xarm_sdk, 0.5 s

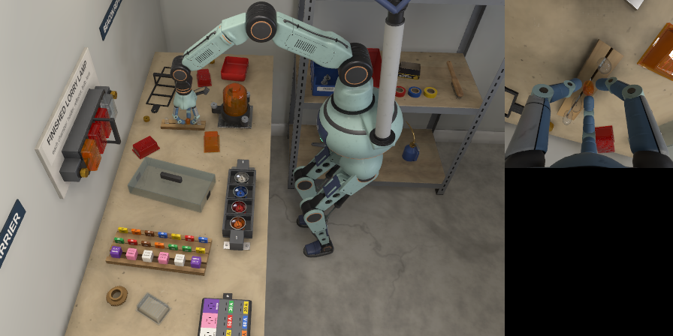R 591 -87 40, 1 -1 -100, 18 98 -1, 26, tips 0 -21 147, 18 10 147, -18 11 147. Base. Camera 506 1306 1323, -8 -65 -76, -99 12 0
arm.set_servo_cartesian([591.4, -87.4, 40.4, -179.5, 0.4, 169.9])
arm.set_gripper_position(155)
arm.move_thumb(0.0, -21.2, 146.8)
arm.move_index(17.8, 10.3, 146.6)
arm.move_middle(-18.4, 10.6, 146.8)
base.move(0.0, 0.0, 0.0)

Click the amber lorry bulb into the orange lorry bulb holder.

arm.set_servo_cartesian([591.8, -87.7, 38.5, -179.5, 0.5, 169.9])
arm.set_gripper_position(89)
arm.move_thumb(0.0, -16.2, 146.8)
arm.move_index(13.8, 7.3, 146.6)
arm.move_middle(-13.4, 7.6, 146.8)
base.move(0.2, 0.0, 0.0)
